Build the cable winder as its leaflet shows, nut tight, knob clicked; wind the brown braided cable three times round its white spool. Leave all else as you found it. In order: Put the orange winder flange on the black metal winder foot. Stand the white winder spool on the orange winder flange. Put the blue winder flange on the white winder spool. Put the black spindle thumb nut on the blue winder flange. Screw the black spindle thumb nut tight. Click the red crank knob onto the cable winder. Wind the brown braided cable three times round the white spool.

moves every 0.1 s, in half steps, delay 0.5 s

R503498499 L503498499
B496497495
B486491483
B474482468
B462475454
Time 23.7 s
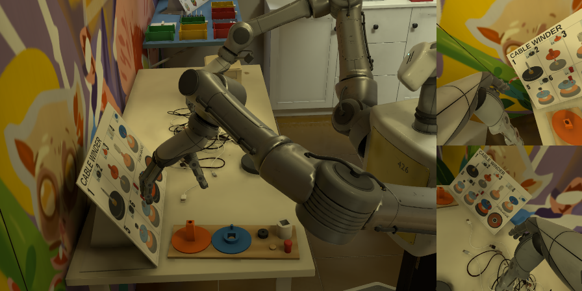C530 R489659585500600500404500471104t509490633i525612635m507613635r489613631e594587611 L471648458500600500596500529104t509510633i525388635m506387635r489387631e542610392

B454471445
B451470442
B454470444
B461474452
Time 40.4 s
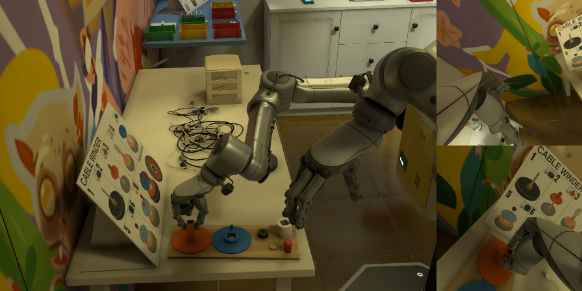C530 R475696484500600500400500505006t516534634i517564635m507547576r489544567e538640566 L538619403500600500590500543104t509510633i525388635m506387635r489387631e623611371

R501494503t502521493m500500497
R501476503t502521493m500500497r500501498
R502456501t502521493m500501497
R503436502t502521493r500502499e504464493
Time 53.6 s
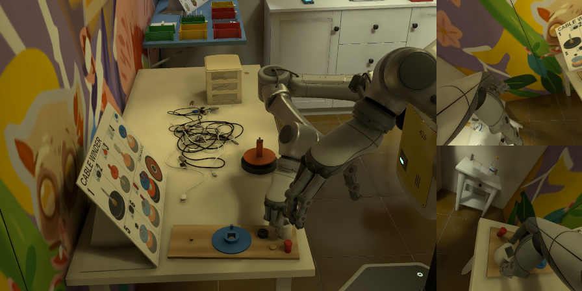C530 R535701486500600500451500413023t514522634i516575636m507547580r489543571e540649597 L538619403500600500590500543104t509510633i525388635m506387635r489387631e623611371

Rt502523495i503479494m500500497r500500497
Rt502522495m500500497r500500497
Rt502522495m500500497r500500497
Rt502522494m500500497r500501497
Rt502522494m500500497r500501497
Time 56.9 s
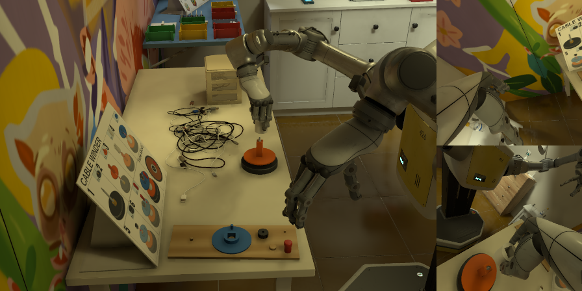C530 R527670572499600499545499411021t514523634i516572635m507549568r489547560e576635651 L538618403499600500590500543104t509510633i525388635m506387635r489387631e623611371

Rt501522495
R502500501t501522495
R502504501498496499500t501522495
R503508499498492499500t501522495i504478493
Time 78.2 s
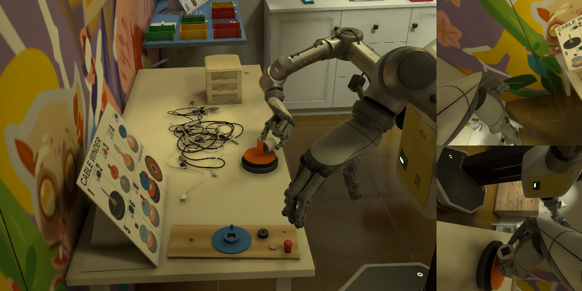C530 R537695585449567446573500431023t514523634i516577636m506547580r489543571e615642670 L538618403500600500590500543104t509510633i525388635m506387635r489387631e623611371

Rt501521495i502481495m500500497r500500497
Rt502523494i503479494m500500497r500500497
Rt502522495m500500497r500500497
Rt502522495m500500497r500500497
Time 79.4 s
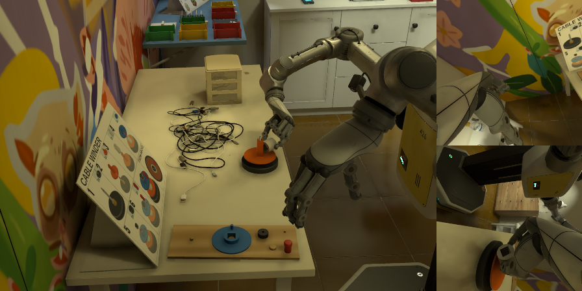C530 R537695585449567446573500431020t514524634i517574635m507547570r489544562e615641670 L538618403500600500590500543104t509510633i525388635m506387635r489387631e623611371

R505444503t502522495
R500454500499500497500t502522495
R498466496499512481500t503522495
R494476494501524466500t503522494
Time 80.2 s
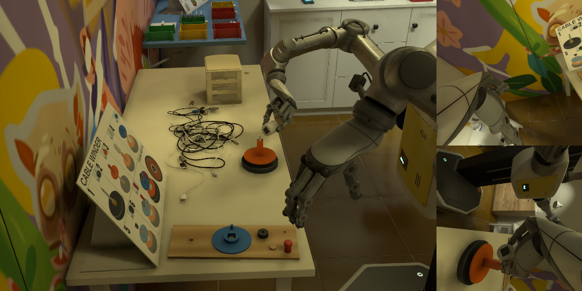C530 R538678586451570448570496429021t514524634i517574635m507548568r489547560e618634669 L538618403500600500590500543104t509510633i525388635m506387635r489387631e623611371

R488488488501530459500
R485488489501530459500t503522494
R485488489502530457500
R485488489502530457500
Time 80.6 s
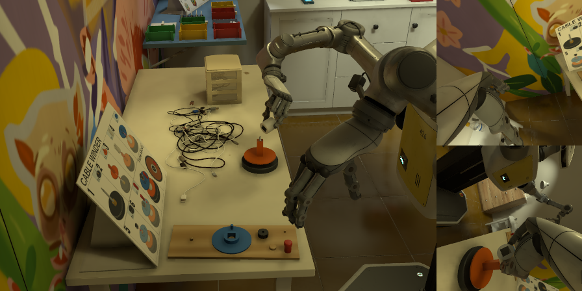C530 R536675584465584459549479415021t514524634i517574636m507548568r489547560e613635668 L538618403500600500590500543104t509510633i525388635m506387635r489387631e623611371

R487488490502530457500
R487488490502530457500
R487490490504530458500
R485490489504530458500
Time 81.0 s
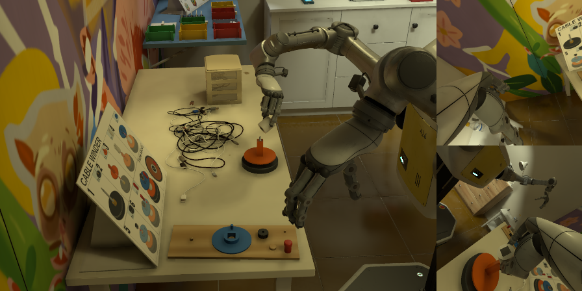C530 R534674582486593465521469407021t514524634i517574636m507548568r489547560e606636667 L538618403500600500590500543104t509510633i525388635m506387635r489387631e623611371

R485490489501530459500
R486492492501530459500e478494490
R486492492502530457500
R486492492504530458500
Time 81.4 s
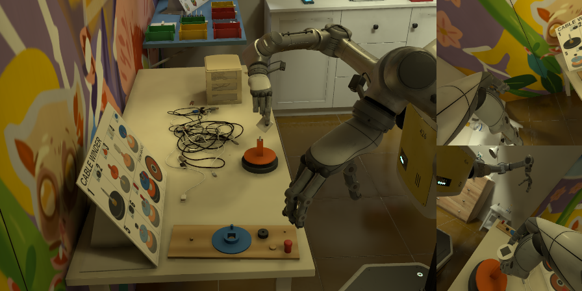C530 R532672581506594468493468405021t514524634i517574636m507548568r489547560e602637665 L538618403499600500590500543104t509510633i525388635m506387635r489387631e623611371

R488496493504530458500
R491498495503530460500
R493504496501524466500
R493512496501518475500
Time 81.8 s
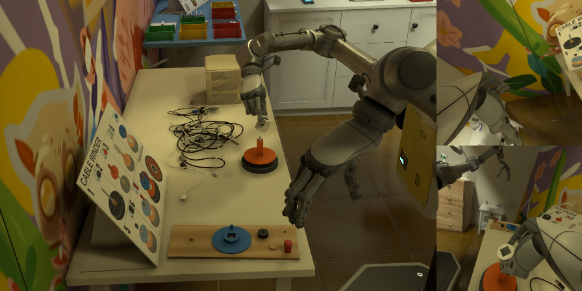C530 R529670578532588465460479411021t514524634i517574636m507548568r489547560e595636663 L538618403500600500590500543104t509510633i525388635m506387635r489387631e623611371

R496520495500510488500
R499526497
R503518499
hold
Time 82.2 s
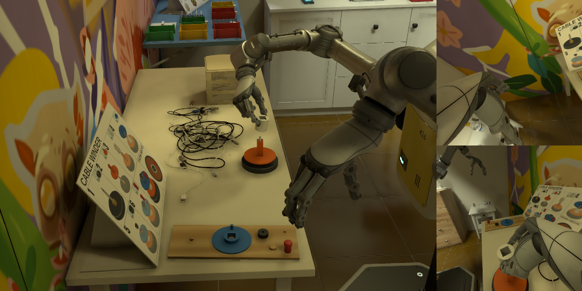C530 R527669576549577459439496421021t514524634i517574636m507548568r489547560e592636661 L538618403499600500590500543104t509510633i525388635m506387635r489387631e623611371

hold
hold
R501500503500502500500
R499504506498508499500
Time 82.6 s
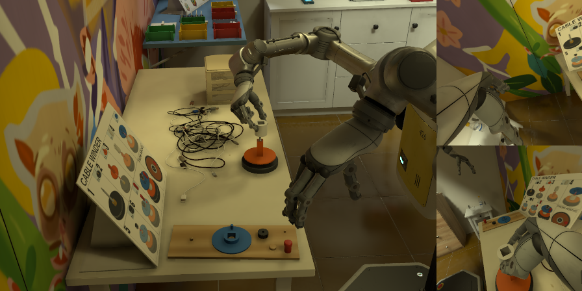C530 R526674576551574456435499424021t514524634i517574636m507548568r489547560e592637661 L538618403500600500590500543104t509510633i525388635m506387635r489387631e623611371

R499506506498512499500
R499508506497512501500
R501508505
R503510502500502500500
R503510499
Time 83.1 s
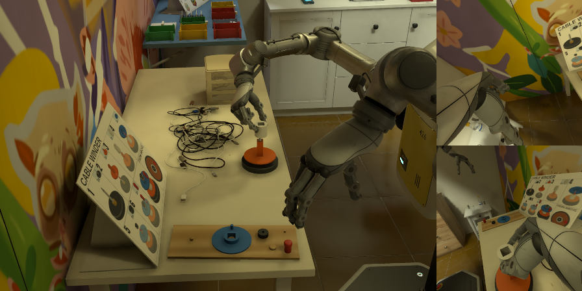C530 R526675576550574455434499425021t514524634i517574636m507548568r489547560e592637662 L538618403500600500590500543104t509510633i525388635m506387635r489387631e623611371

R500510500e497496498
R500508500e498498499
R502508501
R503510499
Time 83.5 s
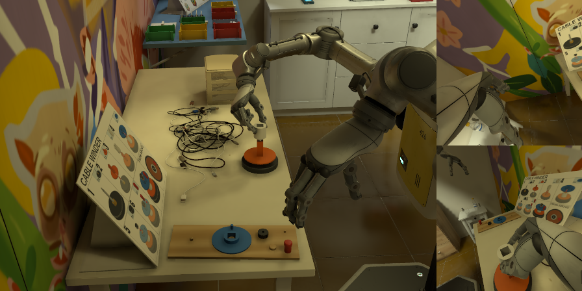C530 R526677577547573452430499429021t514524634i517574636m507548568r489547560e595637663 L538618403500600500590500543104t509510633i525388635m506387635r489387631e623611371

R502510501
R502508501
R502508501
R503510499
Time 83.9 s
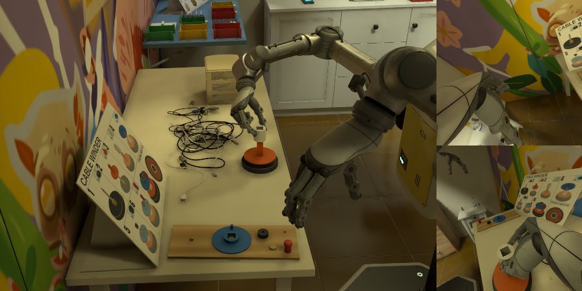C530 R526679577547573452430499429021t514524634i517574636m507548568r489547560e594637663 L538618403500600500590500543104t509510633i525388635m506387635r489387631e623611371

R503510499t506522495i502479494
R502510501t506522495
R502510501t506522495
R502508501t505522495
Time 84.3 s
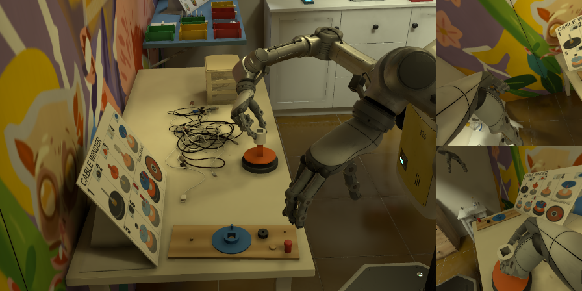C530 R526681577548573452430499429021t514524634i517574636m507548568r489547560e594638663 L538618403500600500590500543104t509510633i525388635m506387635r489387631e623611371

R503508499t505522495
R500510500t505522495
R500510500t505522495
R502510501t505522495
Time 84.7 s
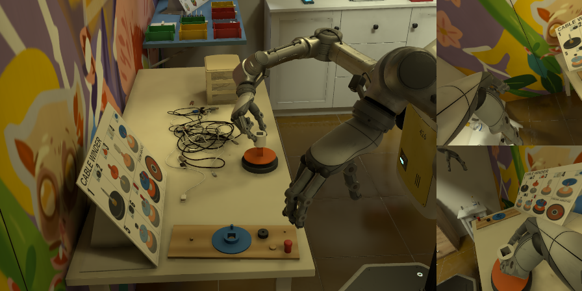C530 R526684577548573452430499429021t514524634i517574636m507548568r489547560e594639663 L538618403500600500590500543104t509510633i525388635m506387635r489387631e623611371

R503510499t505522494
R503510499t505522494
R502510501t505522494
R502508501t505521495
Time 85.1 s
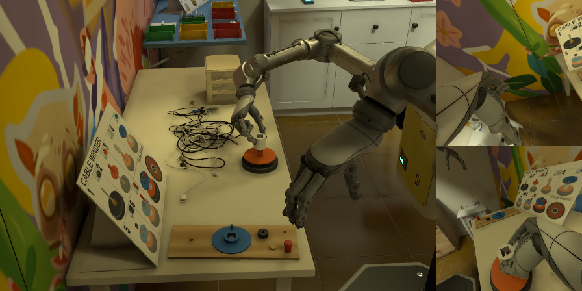C530 R525686577548573452430499429021t514524634i517574636m507548568r489547560e594640663 L538618403500600500590500543104t509510633i525388635m506387635r489387631e623611371

R502508501t505521495
R502510501t505521495
R502510501t505521495
R501508498t505521495
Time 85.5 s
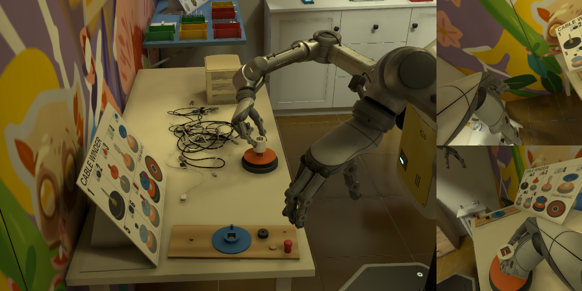C530 R526689577548573452430499429021t514524634i517574636m507548568r489547560e594641663 L538618403500600500590500543104t509510633i525388635m506387635r489387631e623611371

R503508499t505521495
R502510501t506521495
R502510501t506521495
R502508501t506521495
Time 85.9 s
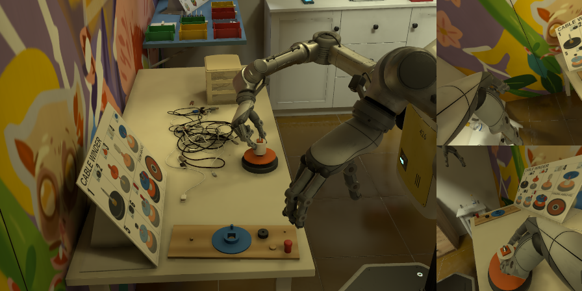C530 R526691577548573452430499429021t514524634i517574636m507548568r489547560e593642663 L538618403500600500590500543104t509510633i525388635m506387635r489387631e623611371

Rt506521495
Rt506521495
Rt506521495
Rt506521495
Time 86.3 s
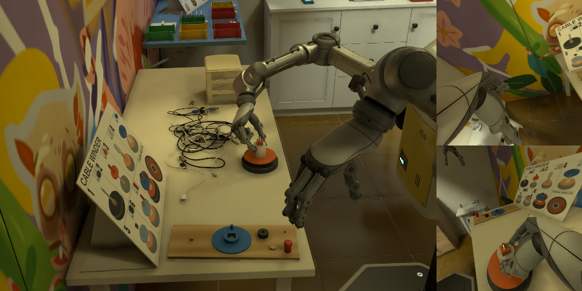C530 R526693577547573451430499429021t514524634i517574636m507548568r489547560e593644663 L538618403500600500590500543104t509510633i525388635m506387635r489387631e623611371

Rt506521495
Rt506521495
R502498501t506521495
Rt506521495
Rt506522494
R502500501t506521495
R502498501t506521495
Rt506521495
Rt506522494
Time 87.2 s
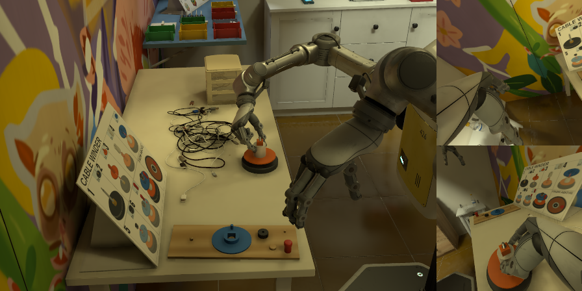C530 R526693577547573452430499429021t514524634i517574636m507548568r489547560e593644663 L538619403500600500590500543104t509510633i525388635m506387635r489387631e623611371

Rt506522494
Rt504515497i501485496
Rt501504499i500495499
Rt500499500i500501500
hold
Rt500499500i501501500
hold
Rt499497500i500503500
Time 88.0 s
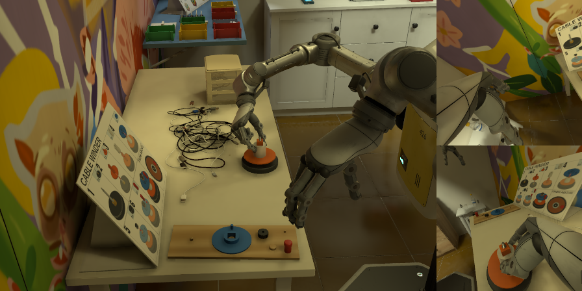C530 R526693577547573452430499429021t514524634i516574636m507548568r489547560e593644663 L538618403500600500590500543104t509510633i525388635m506387635r489387631e623611371

Rt499494500i500508500m500499504r500498504
Rt499492500i500511500m500498507r500497507
Rt498491500i499511500m500499509r500497507
Rt499493500i499508500m500500507r500499506
Rm500500505r500500504
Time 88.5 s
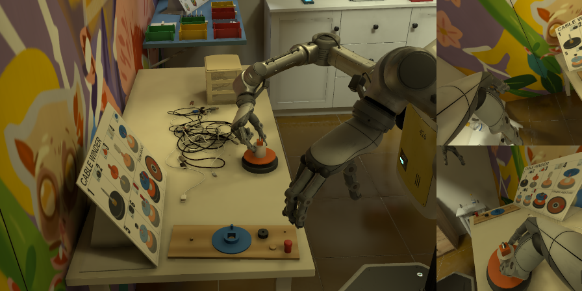C530 R525693577547574452430499429025t514521634i517577636m507548568r489547560e593643663 L538618403500600500590500543104t509510633i525388635m506387635r489387631e623611371

Rm500500503r500500503
Rm500500502
R503496499r500500501
R503480499
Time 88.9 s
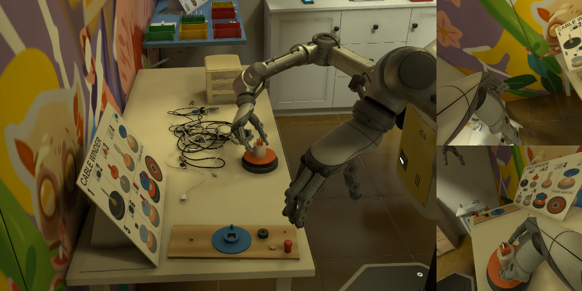C530 R526693577547574452430499429040t512512634i516590636m507547577r489543568e593643663 L538618403500600500590500543104t509510633i525388635m506387635r489387631e623611371

R503460499
R502442501
R501432498
R501430498
R500434493500502500500
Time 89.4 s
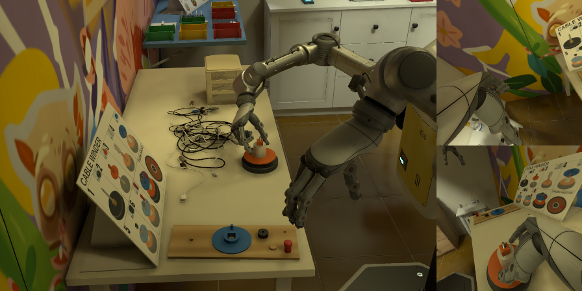C530 R526693577548573452430499429043t512510634i516591636m507547580r489543571e593643663 L538618403500600500590500543104t509510633i525388635m506387635r489387631e623611371

R497444482502504501500
R492460463508508502500
R485482431516516505500e470472480
R480500400523524509500e451470469
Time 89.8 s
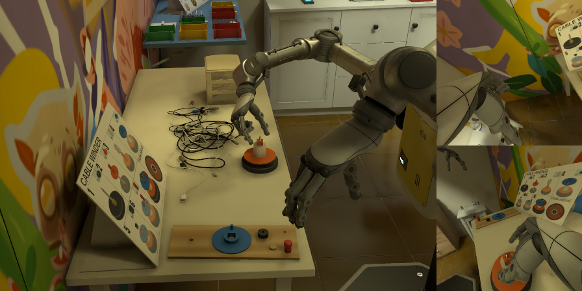C530 R526680577547574452429499429043t512510634i516591636m507547580r489544571e594638663 L538618403500600500590500543104t509510633i525388635m506387635r489387631e623611371

R477508382524528510500
R475510376525530512500
R474512374525530512500
R474512374524530514500
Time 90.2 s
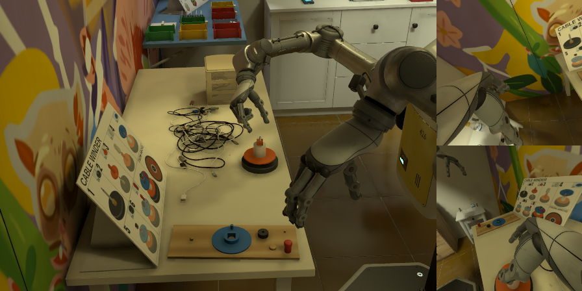C530 R524670571544576453426501433043t512510634i516591636m507547580r489544571e591634660 L538618403500600500590500543104t509510633i525388635m506387635r489387631e623611371

R473514373524530514500
R474514374525530512500
R473516373525530512500
R473516373525530512500e413480340
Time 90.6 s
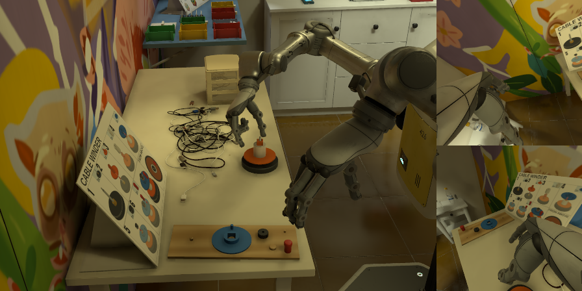C530 R518673547531587461414508449043t512510634i516591636m507547580r489544571e575629649 L538618403500600500590500543104t509510633i525388635m506387635r489387631e623611371

R472516374525530512500
R474516378525530512500
R476522386525528512500
R481528403523526511500
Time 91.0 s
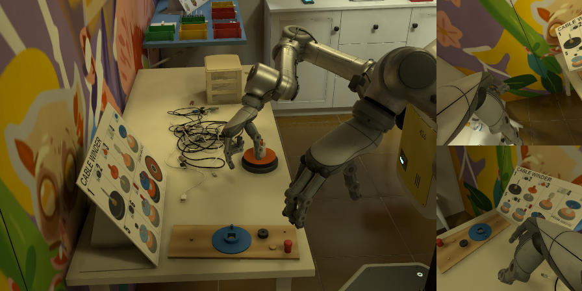C530 R511676521517595473405508470043t512510634i516591636m507547580r489544571e553628624 L538619403500600500590500543104t509510633i525388635m506387635r489387631e623611371

R487534432517518507500e492504379
R492540458510510506500
R494544478
R498546487501502503500
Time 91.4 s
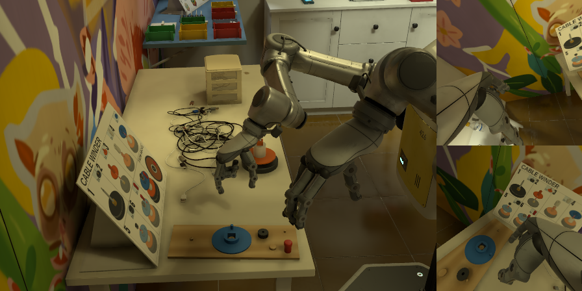C530 R504680495506599489400505492043t512510634i516591636m507547580r489544571e541623587 L538619403500600500590500543104t509510633i525388635m506387635r489387631e623611371

R500544493
R499536497
R502520501
hold
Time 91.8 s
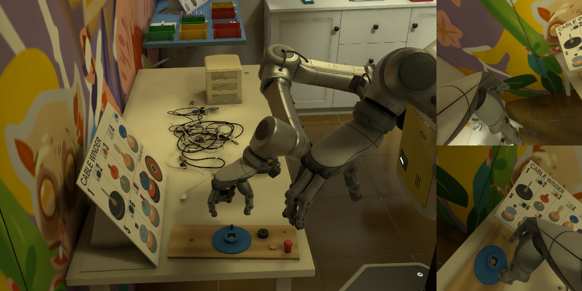C530 R501686482501600499400501504043t512510634i516591636m507547580r489544571e540624571 L538619403500600500590500543104t509510633i525388635m506387635r489387631e623611371

hold
hold
R502500504t500498500i500501500
R503512511t500501500i500498500
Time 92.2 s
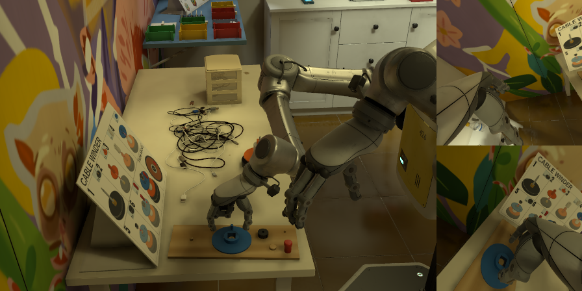C530 R500696480500600500400500505043t512510634i516591636m507547580r489544571e539631567 L538619403500600500590500543104t509510633i525388635m506387635r489387631e623611371

R506524517t501505500i500494500
R505530515t501509500i500491500
R504528509t501509500i500489500
R502516504t501509500i500489500
R502504501t501507500i500489500
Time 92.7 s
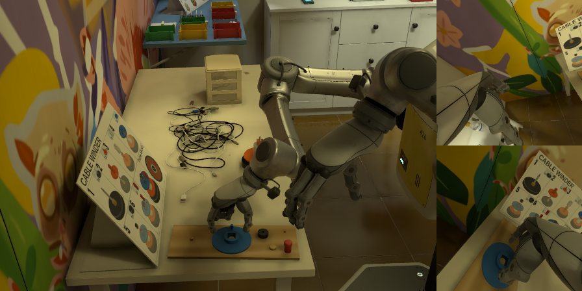C530 R500697480500600500400500504044t512509634i516592636m507547580r489544571e539632568 L538619403500600500590500543104t509510633i525388635m506387635r489387631e623611371

Rt501507500i500493499
Rt499497500i500497499
Rt500505499i501491498m500500499r500500499
Rt500513497i502484496m500500497r500500497
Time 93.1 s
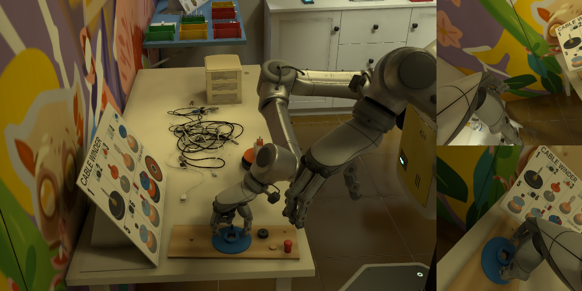C530 R501703483500600500400500505030t513518634i516581636m507547580r489544571e538635570 L538619403500600500590500543104t509510633i525388635m506387635r489387631e623611371

Rt501521495i503480494m500500496
Rt501520495r500500497
Rt501515497i502485496m500500497r500500497
Rt501509499i501491499m500500497r500500497
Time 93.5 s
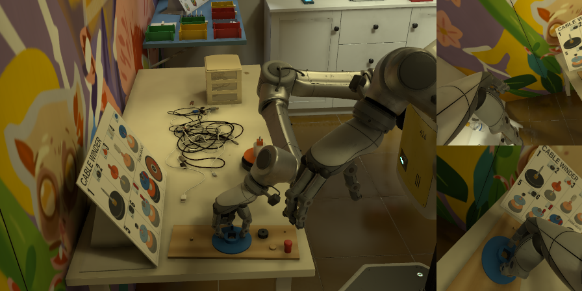C530 R501703483500600500400500505024t514521634i516574635m507547580r489544571e538635570 L538619403500600500590500543104t509510633i525388635m506387635r489387631e623611371

Rt501509499m500500497r500500497
Rt501510498i501491498m500500497r500501497
Rt501510498m500500497r500501497
hold
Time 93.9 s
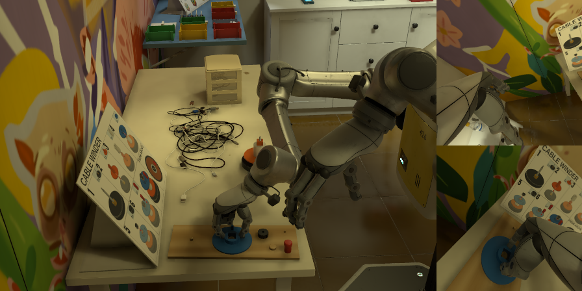C530 R501703483500600500400500505021t514522634i517572635m507547576r489544567e538635570 L538619403500600500590500543104t509510633i525388635m506387635r489387631e623611371

Rt501510499m500500497r500501498
hold
hold
Rt501510498m500501499r500501499
